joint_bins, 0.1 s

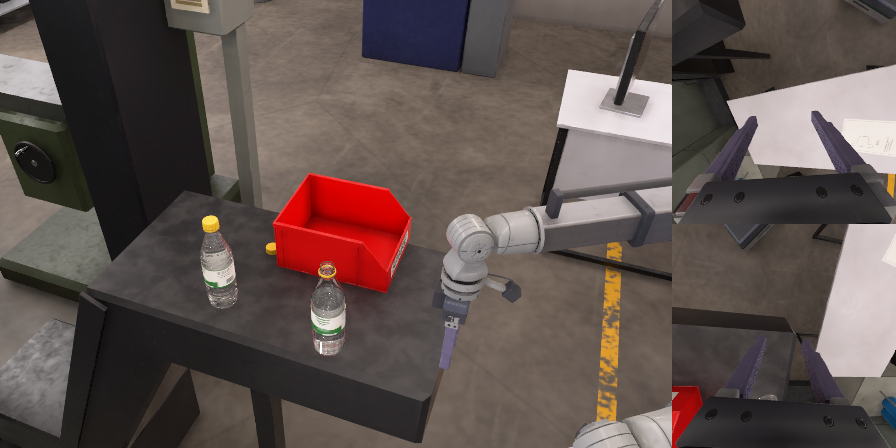R joints 12 115 150 6 -86 31, 720 -292 94, 8 8 -99, 68 72 12, 52. L joints -9 139 184 13 -77 43, 812 2 104, 19 -24 -95, -55 78 -31, 80. Torso joints 959. Camera 1179 262 936, -31 -72 -63, -92 40 0

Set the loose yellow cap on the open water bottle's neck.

135 126 126 131 128 141 166 124 128 128 134 135 147 255 128
